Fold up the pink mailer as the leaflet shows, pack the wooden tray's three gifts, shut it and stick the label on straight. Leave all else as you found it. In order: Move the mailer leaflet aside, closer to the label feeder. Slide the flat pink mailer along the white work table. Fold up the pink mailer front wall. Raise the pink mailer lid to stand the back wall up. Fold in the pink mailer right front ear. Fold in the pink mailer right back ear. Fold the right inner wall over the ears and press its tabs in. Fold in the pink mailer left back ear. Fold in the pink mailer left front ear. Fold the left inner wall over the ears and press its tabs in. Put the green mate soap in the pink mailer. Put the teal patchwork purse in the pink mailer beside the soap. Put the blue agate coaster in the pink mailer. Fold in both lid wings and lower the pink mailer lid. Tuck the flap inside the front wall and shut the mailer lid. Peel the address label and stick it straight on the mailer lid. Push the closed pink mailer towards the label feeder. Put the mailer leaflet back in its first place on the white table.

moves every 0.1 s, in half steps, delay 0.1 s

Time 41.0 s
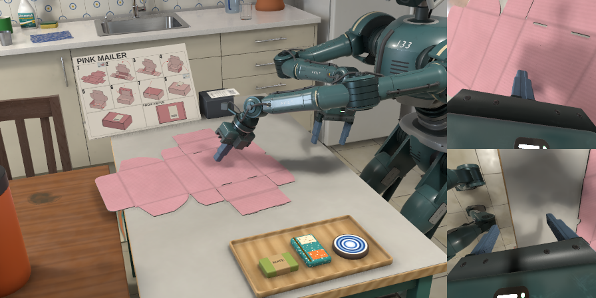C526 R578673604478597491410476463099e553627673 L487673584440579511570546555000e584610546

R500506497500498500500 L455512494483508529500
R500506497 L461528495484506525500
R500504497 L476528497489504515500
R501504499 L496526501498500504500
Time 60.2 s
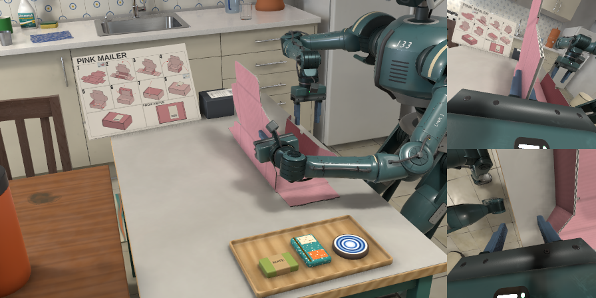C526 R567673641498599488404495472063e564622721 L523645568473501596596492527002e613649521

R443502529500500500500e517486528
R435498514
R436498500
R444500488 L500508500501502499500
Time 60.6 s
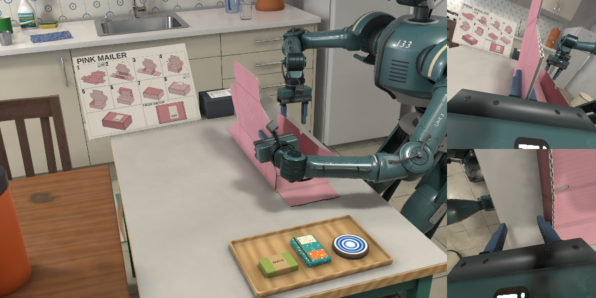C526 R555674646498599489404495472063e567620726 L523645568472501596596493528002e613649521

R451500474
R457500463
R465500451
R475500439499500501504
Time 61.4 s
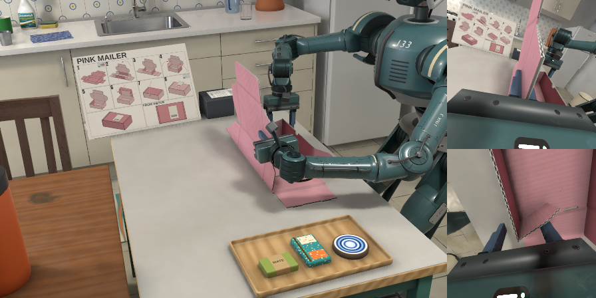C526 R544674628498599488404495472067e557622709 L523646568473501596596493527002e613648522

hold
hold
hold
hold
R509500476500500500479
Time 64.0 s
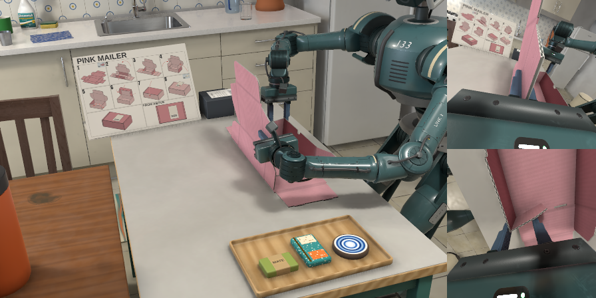C526 R541666632498599488404495472043e557618711 L523645568473501596596493527002e613649522

R462466515485514486500
R446488508481520482487
R434498507479522479500
R428494513477522477488
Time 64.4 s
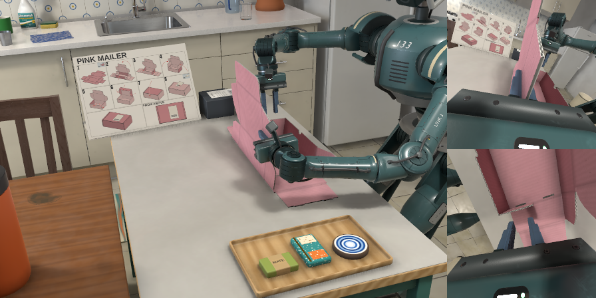C526 R533658636505598479402501481023e559617715 L523645568473501596596493527002e613649522

R425492515476522479500e499506496
R426494512477522480488e495504488
R427496511477524480500e491506481
R429498510479524479500e487506474
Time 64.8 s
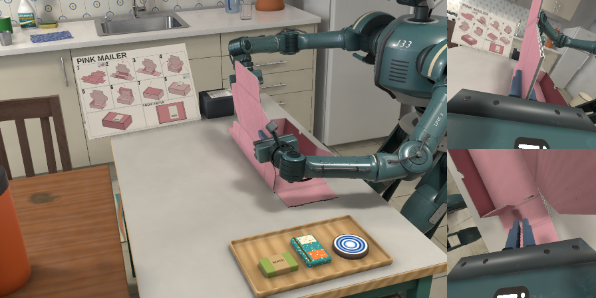C526 R518657639516591461401515496003e559618714 L523645568473501596596493527002e613648522

R432502507480522480500
R436506500478522482500
R444514494477522480500
R450522488477524480500
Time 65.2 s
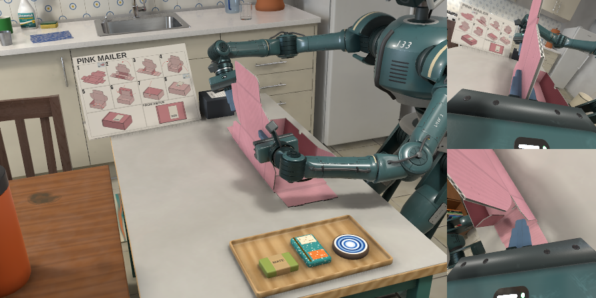C526 R503657641521580444405531508000e556620707 L523645568473501596596493527002e613649522

R462532475479524479500
R472536469480522480500
R484526479488512489500
R493510493
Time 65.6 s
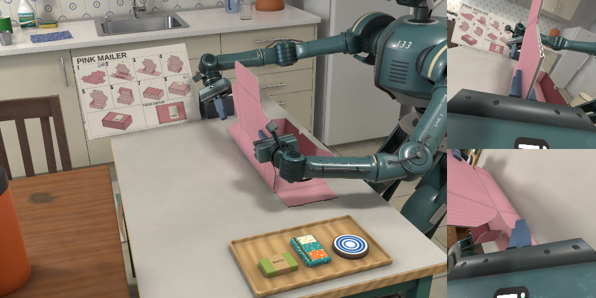C526 R495663636522566428414548517000e554625697 L523645568473501596596493527002e613649522

R499500499500502500500
R500500500
hold
R499504496
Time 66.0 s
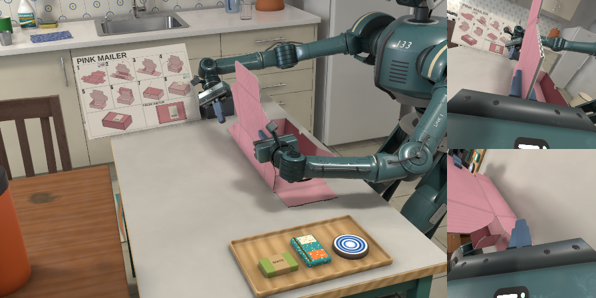C526 R494665635522564426415549518000e554626696 L523645568473501596596493527002e612649522

R502524469 L493506498
R507542448500502500500 L487506498
R517534471500510503500
R529514512498518504500 L497508500
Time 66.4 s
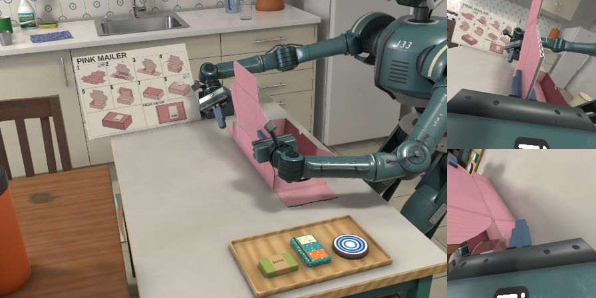C526 R495669630521564426415549518000e554628693 L522645568473501596596492527002e611648522

R541504531499522508500e544520616
R545502524502522511500e547506608
R547504514507522517500e547498592
R543504507511520522500e539486575
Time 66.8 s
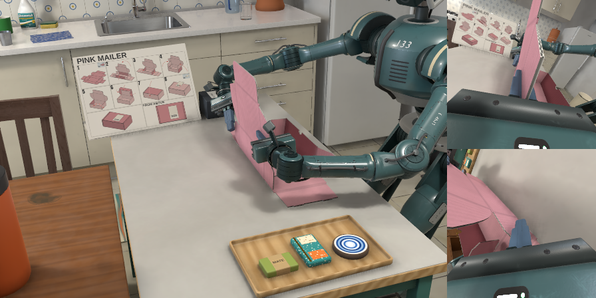C526 R502671633506565425415543531000e562633713 L521645568473501596596493527002e611648523

R541502498516518524500e529480554
R539502492520516522500e518478535
R535500488524514518500
R529500485527514516500
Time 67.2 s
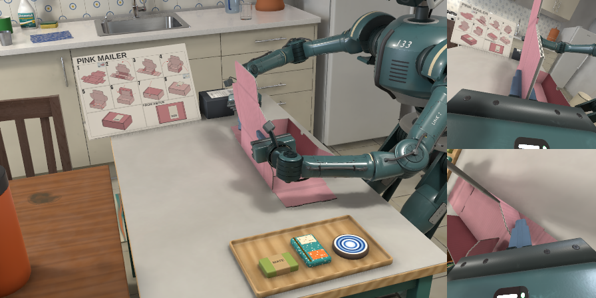C526 R511671633484573433415524547000e569629726 L521645568474501597596493526002e610647523

R527500482529516512500
R524502479531518508500
R521500476529522506500
R519500473528524505500
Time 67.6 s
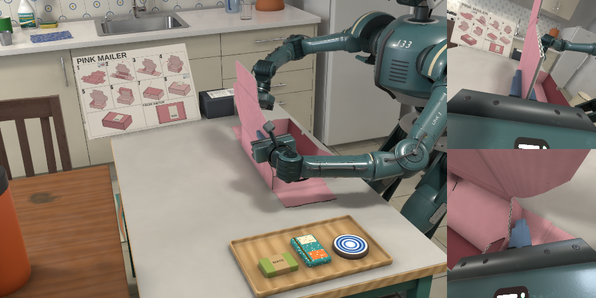C526 R517671630470583452420505560000e566626723 L521645568474501597596493526003e610647523

R516500467524526503500
R512500462522528504500
R506500455518530503500
R497500449511530501500
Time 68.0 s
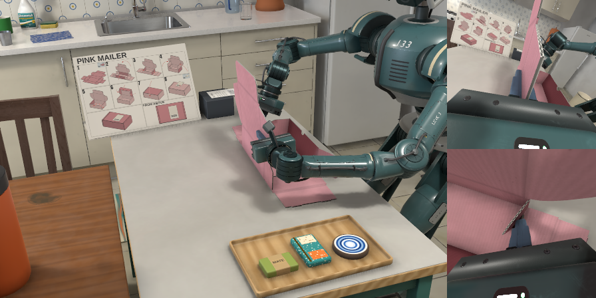C526 R521671623460588475433490574000e558625709 L521645568474501597596492526003e610647523

R485500447503528500500
R476496449496524501500
R495468470496516501500e489484464
R523432496497508500500e492466497
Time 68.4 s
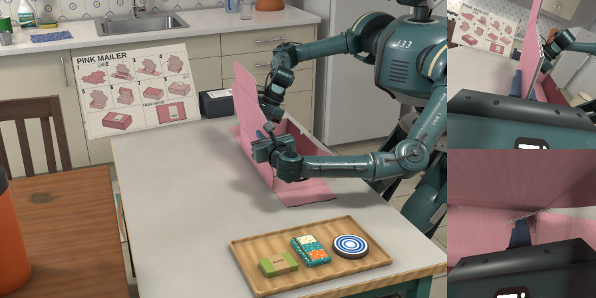C526 R518671612456589486449488585000e554626693 L521645568473501596596492527002e611647523

R527412521495504494500
R510416539489504488500
R492440563485506484500
R482470585485508484500
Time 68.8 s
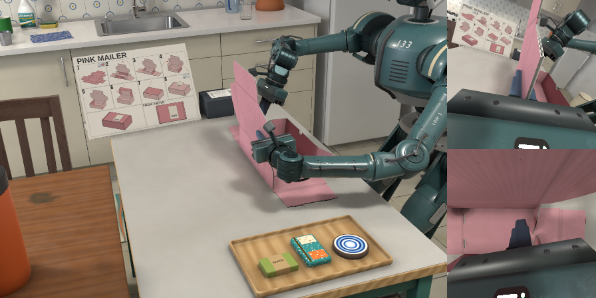C526 R522654615458589484454494588000e553619696 L521645568473501596596493527002e611648523

R477496598487506485500
R476510599488506487500
R476522599488506487500e544502583
R476528599488506487500
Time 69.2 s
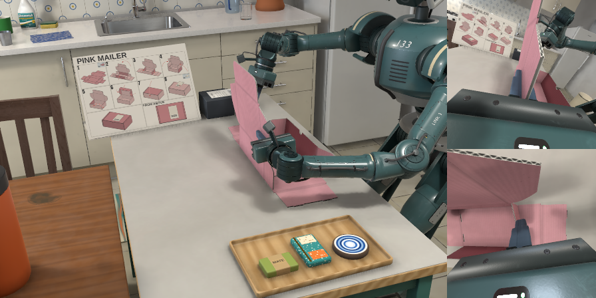C526 R518651635467592477458507590000e560620715 L521645568473501596596493527002e611648523

R476534596488506487500
R477538595488506487500
R479546591488506487500 L500506497504500499500
R479554585487506485500 L502502493506500500500
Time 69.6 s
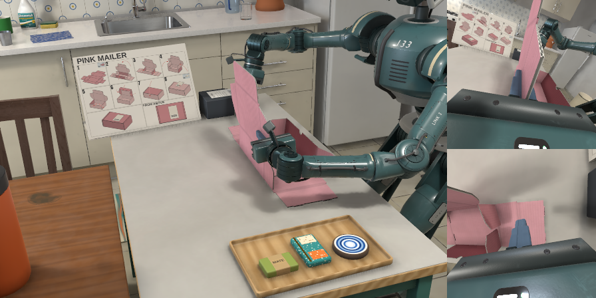C526 R513658656475592470463519591000e570621730 L521645568473501596596493527002e611647523

R485558567485508484500 L502500490508500501500
R493558546485508484500 L502498487510500502500
R500548518488506487500 L504496489510500502500
R504538499489506488500 L502496487510498502500
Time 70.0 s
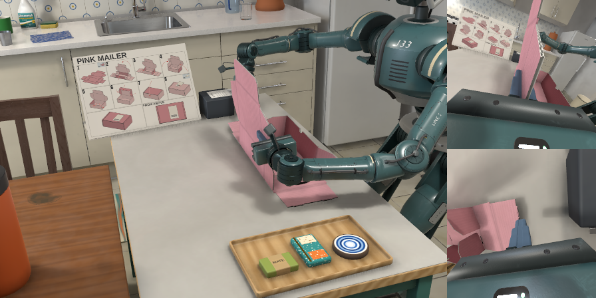C526 R510670670484591462471532590000e577623737 L522645566473496596596492526002e611648523

R505522490 L502498490508498501500
hold
hold
hold
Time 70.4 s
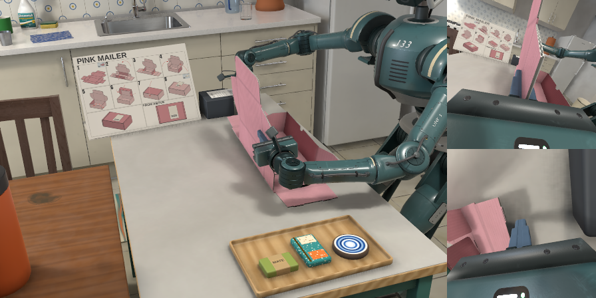C526 R511675670488590458475538589000e578625737 L522644565473492596596492527002e611649523

R506502476
R513500457 L500504500
R511486461497500500500e492496494 L500506503499500499500
R506468479494500502500e497484503 L500508506496500498500
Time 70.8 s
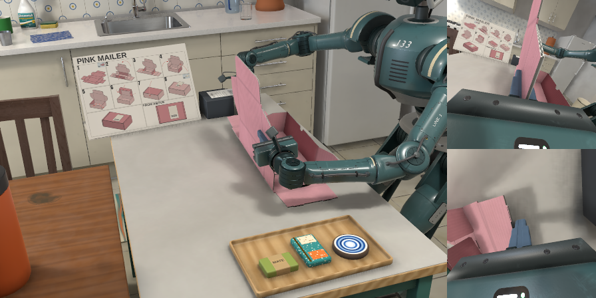C526 R512675665488590458475538589000e577626735 L522644565473492596596492527002e611649523

R503456482496502504500e498484504 L498506510499500499500
R504454478497504505500e499490501 L496506511499500499500
R505454469497504508500 L496508511496502498500
R508458464495504510515 L498508513496502498500
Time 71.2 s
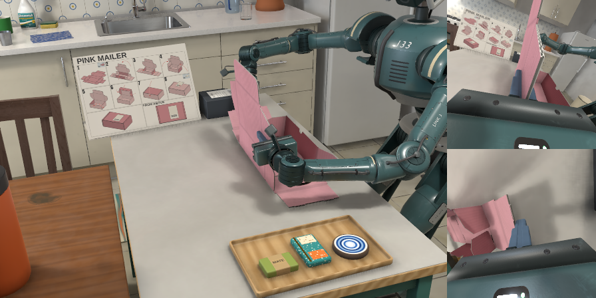C526 R513667661485588456475540588000e576623736 L521645566472497596596492527002e611649523

R508458461495504510500 L499508511497500497500
R510458457495506510530 L501508510497500497500
R510462451496506511500 L501508507
R511466443496506511529
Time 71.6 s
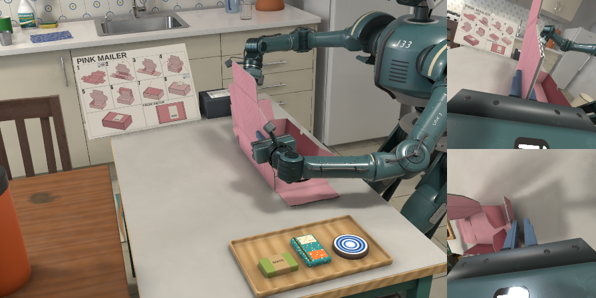C526 R515658653477586454475541588016e575622735 L521645567472501596596492528002e611648523

R512472441498504510500 L500508506
R515482439497502508526
R516492440498502504500
R517502437500502503520
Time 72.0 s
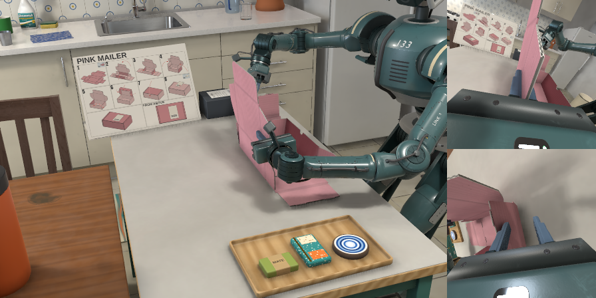C526 R518651641469582453475541588052e571622730 L521645567472501596596492528002e611648523

R517516437500500500500
R518528439497500497505
R516538443
R513544448499500501497e485518468
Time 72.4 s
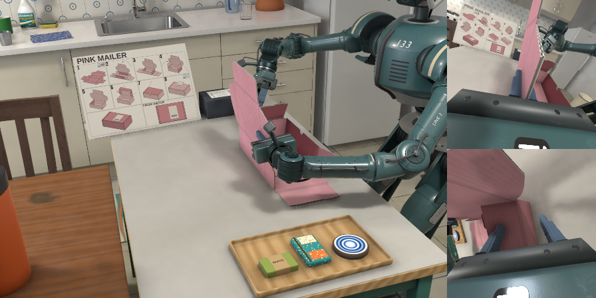C526 R521654628469582452476542588073e565625722 L521645567473501596596492527002e611648523

R509550465504500504500 Le499498499
R505554482511500506486
R502550496519500507500
R498546507526500509479
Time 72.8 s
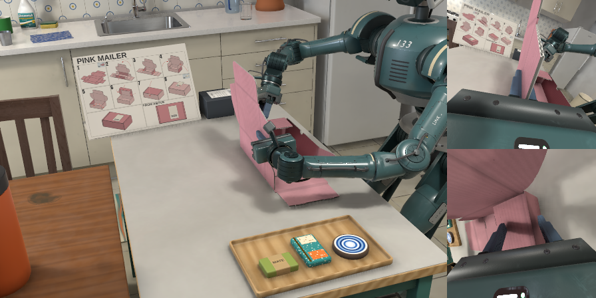C526 R524663620466582454475539589061e562629716 L521645567473501596596492527002e611647522

R496540511528500510500
R498536510529500509490
R507534507530498498495
R514530509530498489500
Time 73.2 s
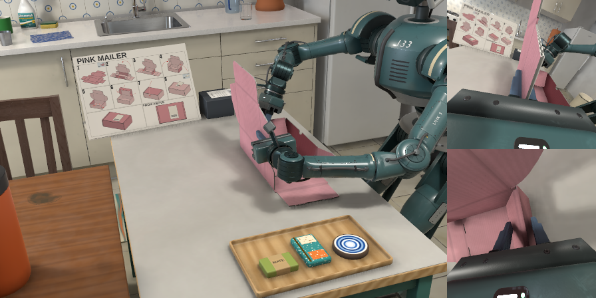C526 R523671622460587471473518594039e560630710 L521645568473501596596492527002e611647522

R512534508529498482500
R502530506525500480486
R497518508515500487500
R498510510505498493490
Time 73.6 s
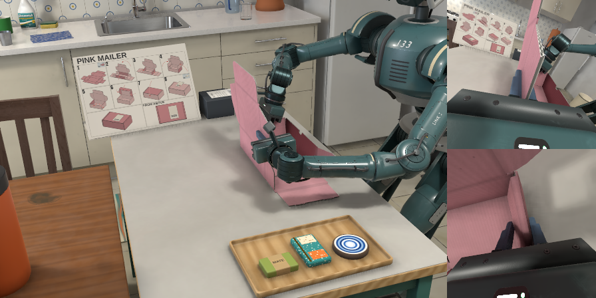C526 R525676623469595490473502596031e556629701 L521645568473501596596492527002e611647522

R496510514503498497490
R496510517504500499490
R495510515506500500490
R498510513506500500490
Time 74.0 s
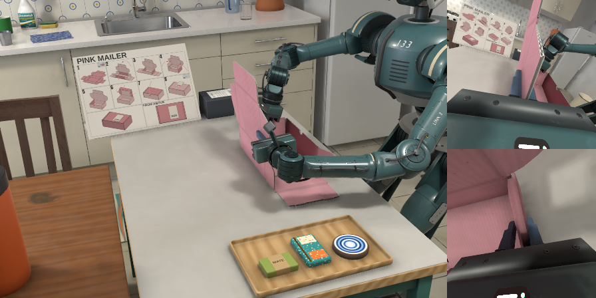C526 R525676624472595489473503596024e557629702 L521645568473501596596492527002e611647522

R498512510506500500490
R497512508506500500490
R498512507507500499491
R498512507506500500492
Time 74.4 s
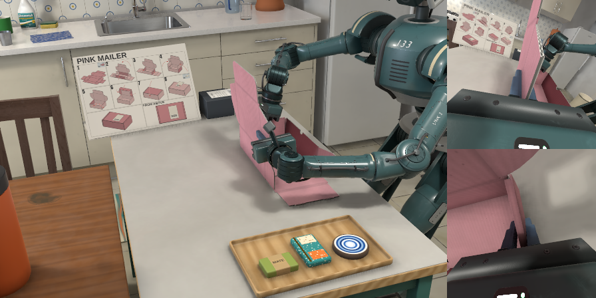C526 R525676625472595489473503596017e557629703 L521645568473501596596492527002e611647522

R498512504506500500493
R499510501503498500495
R500510500503500500497
R501512499499500508500
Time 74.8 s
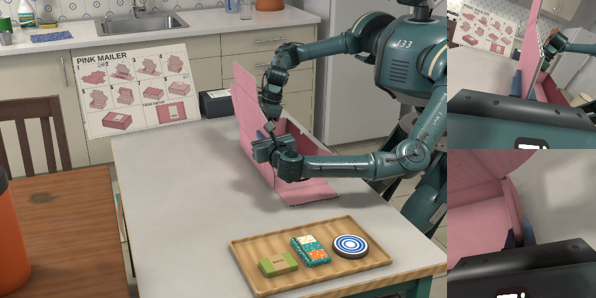C526 R525676626471595491473501596009e557628703 L521645568473501596596492527002e611647522

R501514499496500517500
R503518497496500514500
R504524499498498507500
R506528500500498503500
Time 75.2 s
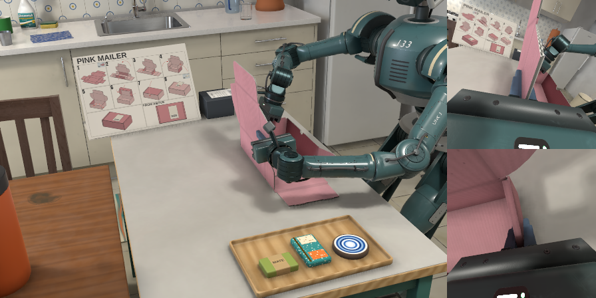C526 R524676626464593490473500596010e557629704 L521645568473501596596492527002e611647522

R506532500
R507534499
R506532500
R506530500
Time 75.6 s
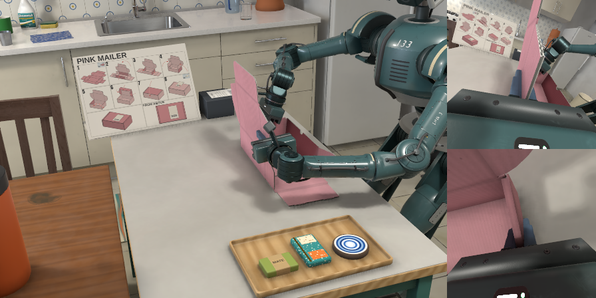C526 R524677626462592489473500596010e558630704 L521645568473501596596492527002e611647522

R506530500
hold
hold
R506518500500498500495
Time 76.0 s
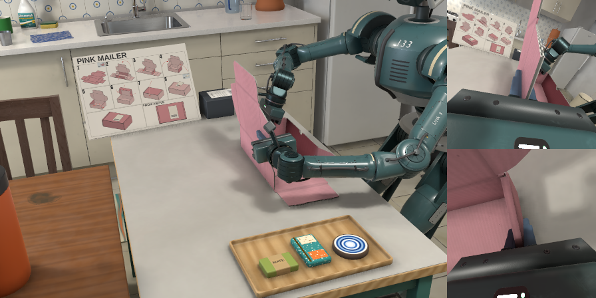C526 R524678626462592489473500596010e558630705 L521645568473501596596492527002e611647522

R506508500 L497508500500500500522
hold
R504506499
hold
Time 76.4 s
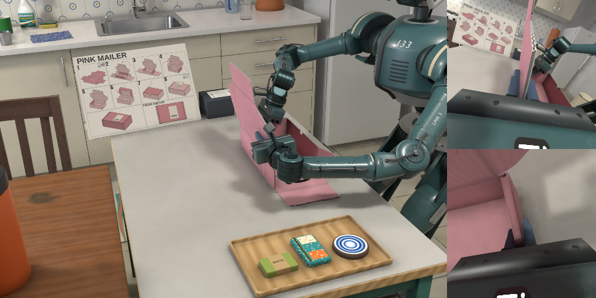C526 R525678626462592489473500596009e558630705 L521646568473501596596492527013e611648523

hold
hold
L500500494
L511492461
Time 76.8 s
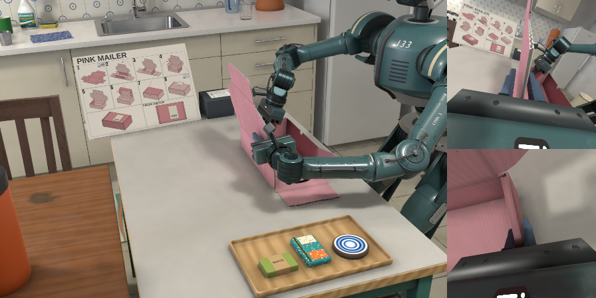C526 R525678626462592489473500596009e558630705 L521646568473501596596492527024e611648523

L520482423
L526480402
L526482405499500496495
L513498433494498490500
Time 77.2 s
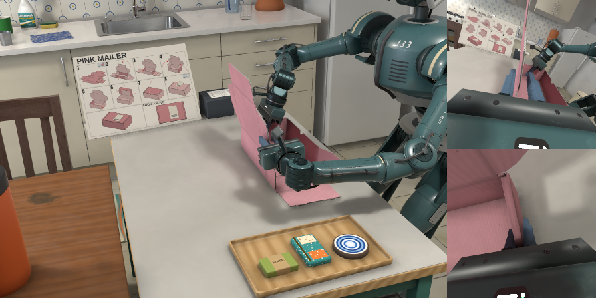C526 R525678625462592489473500596009e558630705 L526643552473501596596492527024e613645518

L498516462488496481492e503474482
Re499496501 L490530482483494475500
L486534491480492472496
L485536495479492470500
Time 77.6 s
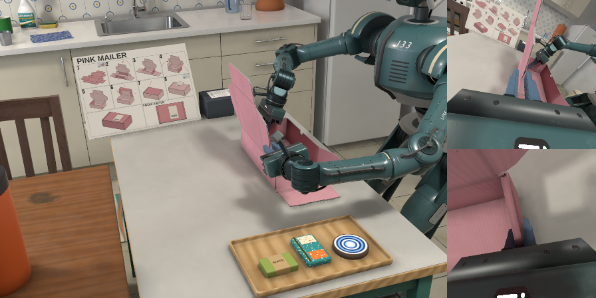C526 R525678625462592489473500596009e558630705 L525646544470514594593481532009e614640514

L485536495481490469492
L485534495482490471500
L488534495480492472500
L489532496479492470500
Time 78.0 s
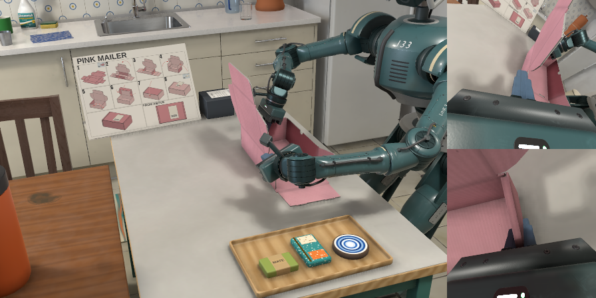C526 R525678625462592489473500596009e558629705 L522653543469534589584467542000e612636514

L489532496479492470500
L489532496482492471500
L489530496482492471500
L492530497480492472500
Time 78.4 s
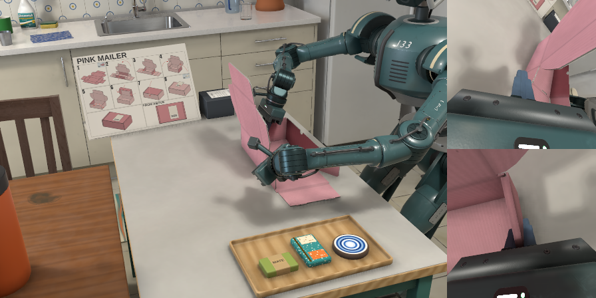C526 R525678625462592489473500596009e558629705 L520660542473552581573456552000e608632515

L492528497482492473500
L495518497487496482500
hold
hold
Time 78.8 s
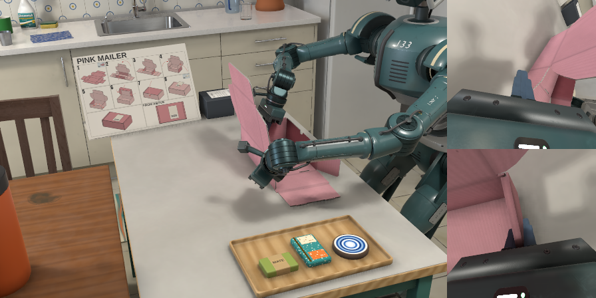C526 R525678625462592489473500596009e558629705 L519665541479565573563451561000e603628518

hold
hold
L496520535
L499536562
L518530545501492501500e541530471
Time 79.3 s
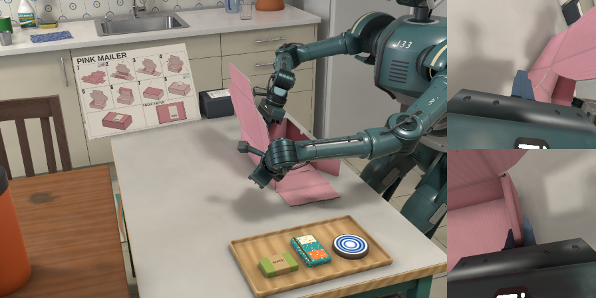C526 R525678625462592489473500596009e558629705 L519666543479565573563452561000e603629519

L541510507498482504500
L553500496495478507500
L552498505491478511500
L547500514485478513500
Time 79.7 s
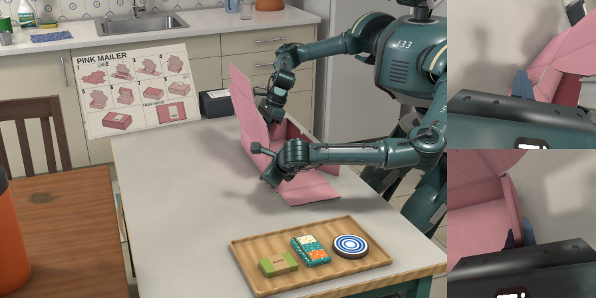C526 R525678625462592489472500596009e558629705 L525670549470565570558454568000e617634509

L541498520478480514500
L534498526472482511500
L528500529471484507500
L521500530470486502500
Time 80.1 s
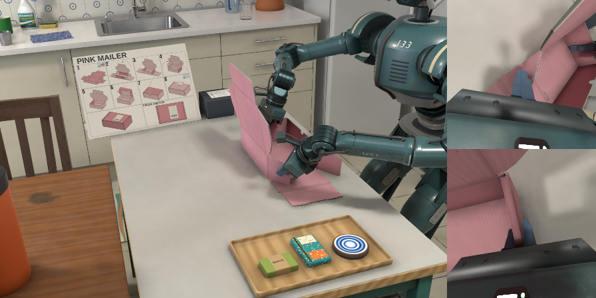C526 R525678625462592488472500596009e558629705 L534670552454571553550472582000e631632501

L518500529469486498500
L514500531471484494500
L509500532471482491500
L504502531472480490500
